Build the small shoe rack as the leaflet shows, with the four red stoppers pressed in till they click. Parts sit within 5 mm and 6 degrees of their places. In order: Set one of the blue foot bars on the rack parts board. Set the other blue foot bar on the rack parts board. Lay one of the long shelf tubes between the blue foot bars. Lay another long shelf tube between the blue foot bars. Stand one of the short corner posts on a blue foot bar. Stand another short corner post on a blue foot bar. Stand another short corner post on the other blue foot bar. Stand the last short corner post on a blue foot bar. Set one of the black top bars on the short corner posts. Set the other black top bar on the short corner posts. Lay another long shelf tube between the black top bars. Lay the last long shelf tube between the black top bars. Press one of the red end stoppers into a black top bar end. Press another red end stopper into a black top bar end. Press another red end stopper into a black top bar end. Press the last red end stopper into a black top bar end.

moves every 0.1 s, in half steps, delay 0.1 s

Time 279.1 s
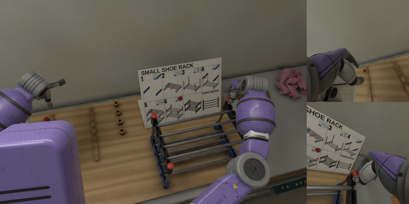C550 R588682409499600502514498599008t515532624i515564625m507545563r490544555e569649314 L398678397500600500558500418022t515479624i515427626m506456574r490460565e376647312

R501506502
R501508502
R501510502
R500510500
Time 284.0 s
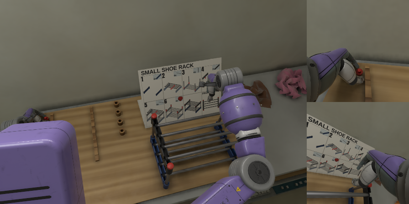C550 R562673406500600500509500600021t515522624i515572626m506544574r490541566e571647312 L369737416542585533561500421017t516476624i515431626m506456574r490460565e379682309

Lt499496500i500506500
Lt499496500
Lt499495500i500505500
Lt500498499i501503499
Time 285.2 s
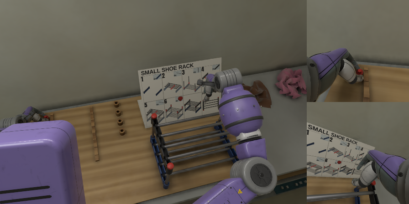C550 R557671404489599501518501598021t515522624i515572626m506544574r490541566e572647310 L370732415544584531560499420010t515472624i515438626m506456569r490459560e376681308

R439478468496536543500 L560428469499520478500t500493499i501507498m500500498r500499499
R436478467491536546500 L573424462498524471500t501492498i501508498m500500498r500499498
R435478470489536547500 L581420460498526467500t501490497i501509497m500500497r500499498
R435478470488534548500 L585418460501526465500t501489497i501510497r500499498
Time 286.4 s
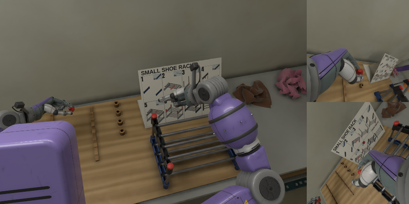C550 R513656384412546511544570556022t515522624i515572626m506544574r490541566e575649304 L422682390594534502509481402010t515472624i516438625m507455563r490457556e360682295

R432482469470512549500e502498495 L586422461508514461500
R432482469470508549500e502500495 L588424460510512460500
R430484468468506550500 L590422460510510460500
R430482468466504551500 L591422459510508460500
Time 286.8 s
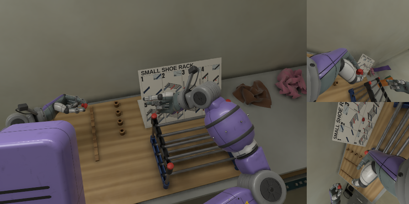C550 R498651377402516512519592534022t515522624i515573626m506544574r490541566e576649303 L441664381600507495496487401010t515472624i516438625m507455563r490457556e364687296

R432484469467500548500 L588424460510508460500
R436484471470498544500 L582430462509506463500e537520516
R442486477472496541500 L575438466508504466500e534512516
R459490484482496529500 L553454475507502476500e526508513
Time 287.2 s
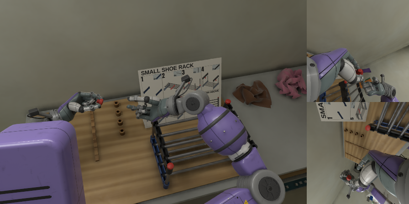C550 R485647371401488512490599513022t515522624i515573626m506544574r490541566e576651303 L457649374598483490489495401010t515472624i516438625m507455563r490457556e371692299

R474494489488496520500 L534472483503500485500t502490498i501510497e519506510
R488498495 L515488494501500493500t502491498i501509497r500500499e509502504
L505494497t501495499i500505498m500500501r499500500
Lm500501502r500501501
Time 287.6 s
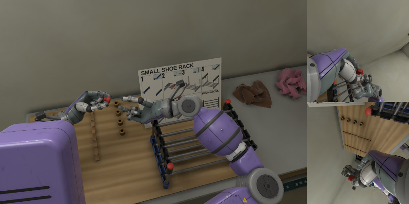C550 R479644369404474512474597503022t515522624i515573626m506544574r490541566e576651304 L465642370595471488488500401010t516472624i515438625m507455563r490457556e375693301

Li501505499m500501503r500501502
R500500500 Lr500501502
R493498499
R486494499
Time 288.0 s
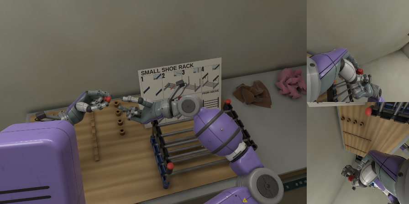C550 R479645369404474512475597503022t515522624i515573626m506544574r490541566e576651304 L465641370595471488488500401010t516472624i516437626m507456565r490458558e375693301

R475490500
R468488500
R466490501
R470492503
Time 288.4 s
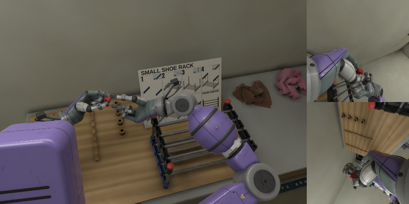C550 R473642369404474512475597503022t515522624i515573626m506544574r490541566e574650307 L465641370595471488488500401010t516472624i516437626m507456566r490458558e375693301

R477494504
R488496502
R493498499
hold
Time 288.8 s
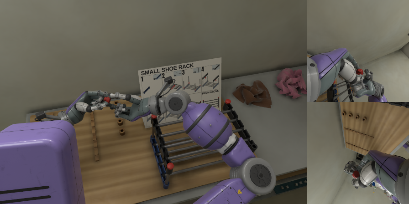C550 R469641369404474512475597503022t515522624i515573626m506544574r490541566e572649310 L465642370595471488488500401010t516472624i516437626m507456566r490458558e375693301

R500500500
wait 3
Rt500505500i500494500
hold
Rt500505500i500494500
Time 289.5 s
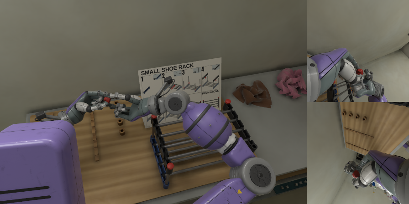C550 R469641369404474512475597503018t515524624i515570626m506544574r490541566e572648310 L465642370595471488488500401010t516472624i516437626m507456566r490458558e375693301

Rt500504500i500494500
Rt500504500i500494500
Rt500504500i500493500
Rt500501500i500496499
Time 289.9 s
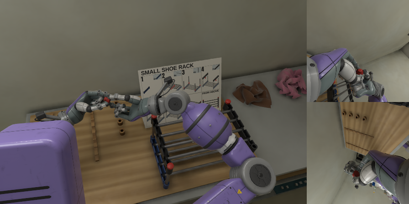C550 R469641369404474512475597503010t515528624i515564626m506544574r490541566e572648310 L465641370595471488488500401010t516472624i516437626m507456566r490458558e375693301

Rt500506498i501492497m500500499r500500499
Rt501512496i502487495m500500497r500500497
Rt501515496i502485495
Rt501514496m500500497r500500497
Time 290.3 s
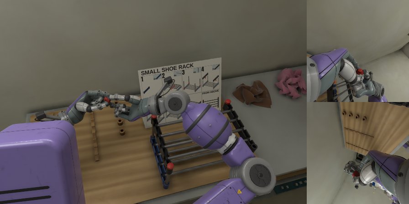C550 R469641369404474512475597503009t515529624i515562625m506544572r490541564e572648310 L465641370595471488488500401010t516472624i516437626m507456566r490458558e375693301

Rm500500497r500500497
Rm500500497
Rm500500497r500500497 Lt499496499m500500501r500500501
hold
